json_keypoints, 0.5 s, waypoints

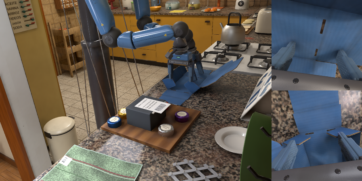R 481 -87 81, 2 0 -100, -100 -1 -2, 91. L 491 113 18, 32 0 -95, 0 100 0, 92. Base. Camera 921 -1084 542, -52 74 -43, 83 55 -8
{"right": {"points": [478.8, -86.6, 201.0, 536.7, -86.2, 82.1, 425.3, -86.8, 79.9]}, "left": {"points": [452.5, 112.8, 132.2, 490.3, 168.8, 18.4, 490.8, 56.9, 18.4]}, "base": [0.0, 0.0, 0.000]}

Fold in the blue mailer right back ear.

{"right": {"points": [476.8, -87.3, 181.3, 505.5, -86.9, 61.3, 447.8, -87.1, 61.3]}, "left": {"points": [454.2, 113.1, 123.2, 491.1, 169.6, 9.2, 491.7, 57.4, 9.0]}, "base": [-0.2, 0.1, 0.000]}
